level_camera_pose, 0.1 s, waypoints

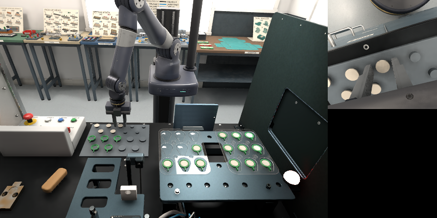R -193 618 773, 0 100 0, 100 0 4, 35. Base. Camera 646, 2 56 83, 100 -4 0
R452654443500600500600500504035 B500500500

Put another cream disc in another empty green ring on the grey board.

R452654443500600500600500503022
